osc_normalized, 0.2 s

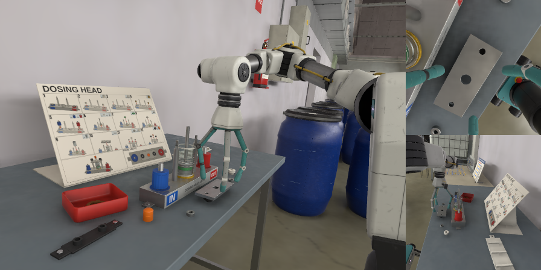R 408 -60 50, 0 0 -100, -100 -2 0, 94, tips 0 -54 200, 46 27 200, -46 27 199. Base. Camera 113 584 308, 48 -85 -19, -86 -51 9

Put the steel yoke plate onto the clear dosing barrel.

[0.003, 0.002, -0.078, 0.000, 0.000, 0.000, -0.08, 0.000, 0.000, 0.000, 0.000, 0.000, 0.000, 0.000, 0.000, 0.000, 0.000, 0.000, 0.000]
